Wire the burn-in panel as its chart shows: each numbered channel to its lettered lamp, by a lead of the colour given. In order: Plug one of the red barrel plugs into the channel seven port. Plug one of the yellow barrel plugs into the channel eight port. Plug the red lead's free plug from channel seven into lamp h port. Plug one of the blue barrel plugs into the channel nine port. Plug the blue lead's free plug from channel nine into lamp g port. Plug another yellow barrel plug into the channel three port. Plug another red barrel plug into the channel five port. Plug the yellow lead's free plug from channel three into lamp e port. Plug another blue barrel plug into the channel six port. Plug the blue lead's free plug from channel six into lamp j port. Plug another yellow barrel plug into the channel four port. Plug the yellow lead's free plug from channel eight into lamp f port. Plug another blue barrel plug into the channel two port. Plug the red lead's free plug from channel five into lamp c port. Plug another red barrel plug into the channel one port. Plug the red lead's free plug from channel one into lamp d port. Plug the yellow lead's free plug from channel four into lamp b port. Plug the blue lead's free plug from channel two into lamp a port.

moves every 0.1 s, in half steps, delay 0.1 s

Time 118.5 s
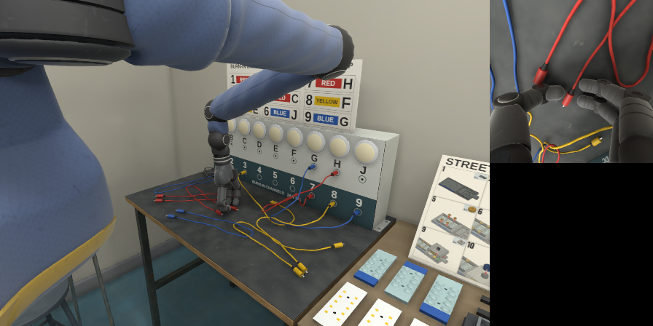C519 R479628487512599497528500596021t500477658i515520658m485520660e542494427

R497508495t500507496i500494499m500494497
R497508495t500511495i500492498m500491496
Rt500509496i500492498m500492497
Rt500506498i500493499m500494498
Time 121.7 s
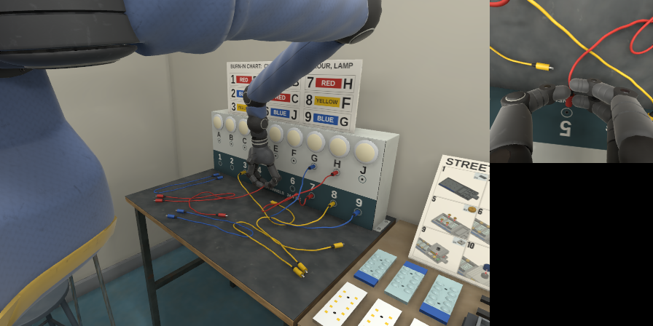C519 R513616509511599510423502564000t500487659i515506658m485512660e551475419

Rt500510494i500496498m500490496
Rt500506496i500499499m500493497
hold
Ri500498499
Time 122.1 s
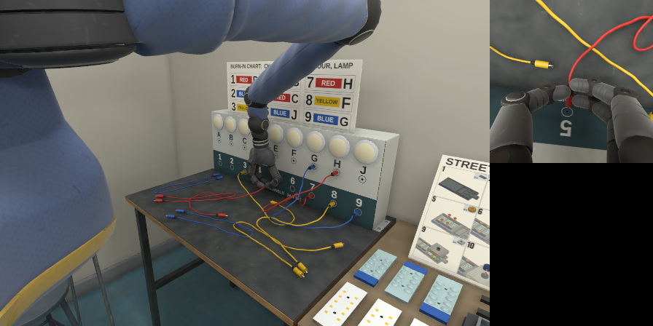C519 R513616510512599511424502565000t500487660i515507659m485512660e551475419

R498498500502498498500
R504496503505498497500
R509496506507498495500
R511500508
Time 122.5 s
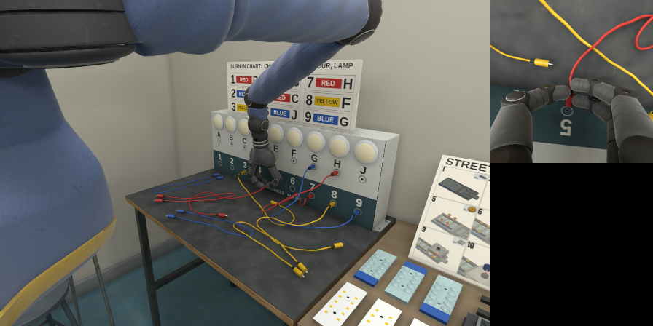C519 R515616511513598514423502564000t500487660i515507659m485512660e552475418

R510502510
R510498512
R508496510
R510496510t500507496m500492497
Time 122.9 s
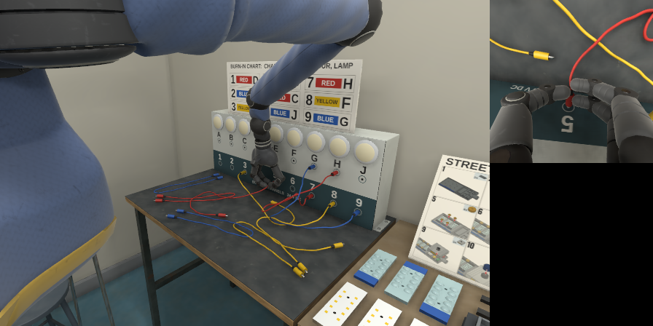C519 R517617513514598514423501563000t500487659i515507659m485512660e552476418

R510496512t500509495i500496498m500491496
R508496512t500510494i500495497m500490496
Rt500511493i500494497m500489495
R500496500t500512492i500494496m500488494
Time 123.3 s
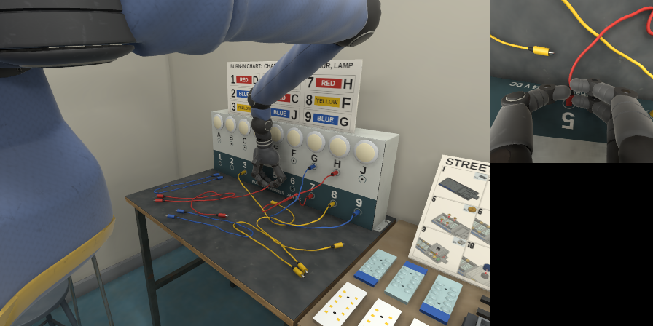C519 R518617514514598515423501564000t500487660i515507659m485512661e551476419

R497496495t500513492i500493496m500487494
R495496495
hold
Rt500510494i500496498m500490496
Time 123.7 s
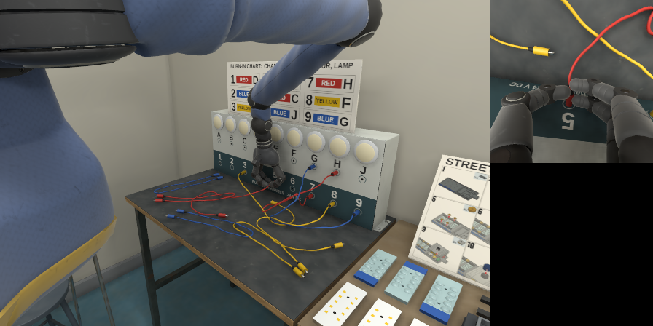C519 R518617514514598515423501564000t500487660i515506659m485512661e552476418

Rt500511493i500495497m500489495
hold
Rt500506494i500499498m500494496
Rt500498498i500507500m500502498
Rt500493500i500512501m500507499
Rt500493500i500512502m500508500
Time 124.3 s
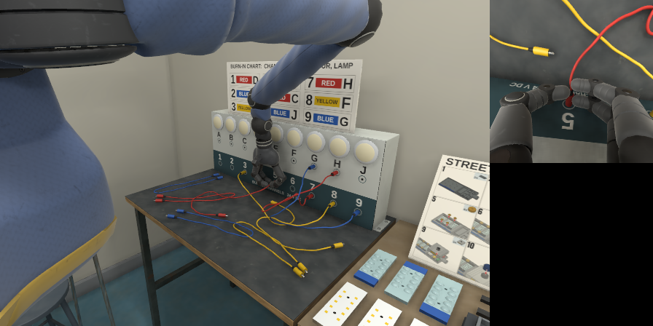C519 R518617514514598515423501564006t500485659i515512659m485514660e552476418

Rt500494500
Rt500498499i500503500m500502500
hold
R495496495t500496500i500503500m500503500
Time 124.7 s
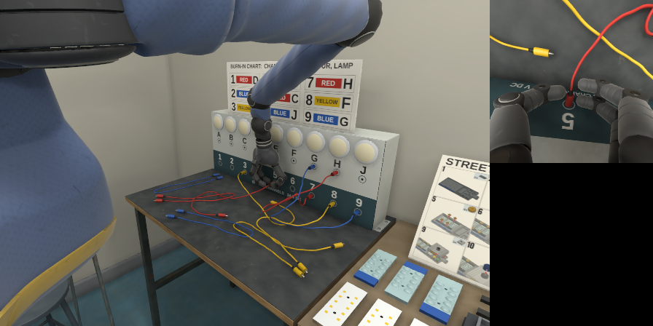C519 R518617513514598515423501564017t500479658i515519660m485519660e552476418

R479488480t500493500i500506500m500506500e500496500
R462476464500496500500i500506500m500506500e505482493
R451458448498480502500
R446444439498462502500t500499500
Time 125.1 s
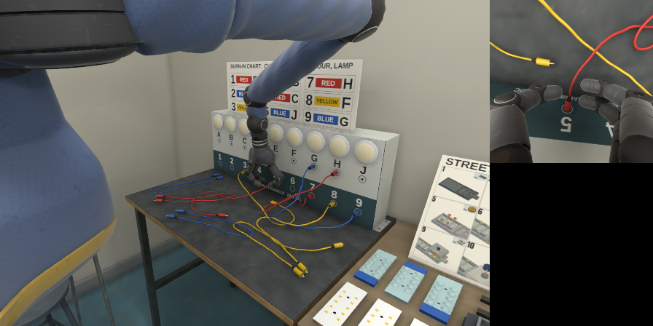C519 R511612507513598515419501558030t500473658i515525660m485525660e554472416

R454444430495444503500
R470450429495430503500e538454446
R503458431493422503500e545456435
R529466440491420502500e545470433
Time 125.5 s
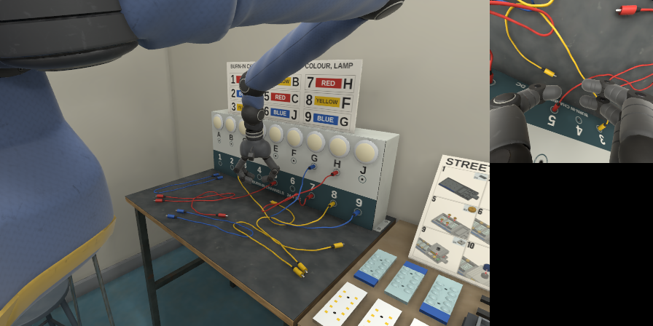C519 R506602492504598517401502514030t500473658i515526660m485526660e562461404

R556480464491420502500e537480442
R569502488493428503500e523490464
R560544505496450501500e507518495
R543578512498472500500e499554516
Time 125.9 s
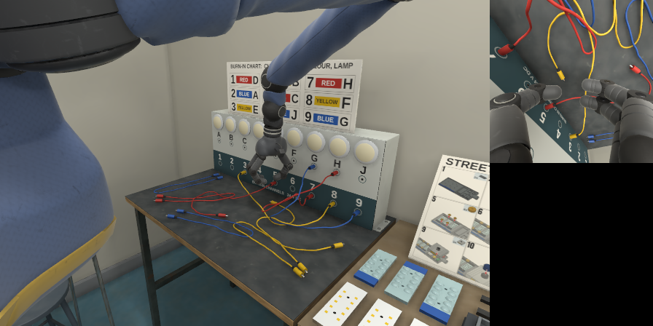C519 R518604488495599512407500464030t500473658i515526660m485526660e567459397

R526582511e506580509
R517562507500498500500e515586495
R512536502e514566490
R506516499e507540493
